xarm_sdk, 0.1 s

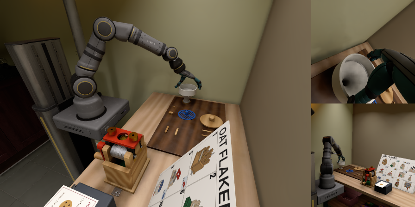R 500 297 104, 0 1 -100, 97 26 0, 81, tips 13 -26 94, 18 104 96, 3 104 97. Base. Camera 602 -468 453, -31 80 -51, 94 35 -2
arm.set_servo_cartesian([499.9, 297.2, 103.9, 180.0, -0.3, 104.9])
arm.set_gripper_position(850)
arm.move_thumb(13.2, -26.2, 94.3)
arm.move_index(17.7, 103.5, 95.6)
arm.move_middle(3.1, 104.1, 96.6)
base.move(0.0, 0.0, 0.0)

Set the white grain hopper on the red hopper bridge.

arm.set_servo_cartesian([499.3, 297.3, 97.4, 180.0, -0.4, 104.9])
arm.move_thumb(13.2, -23.2, 96.3)
arm.move_index(17.7, 96.5, 100.6)
arm.move_middle(3.1, 98.1, 100.6)
base.move(-0.1, 0.0, 0.0)
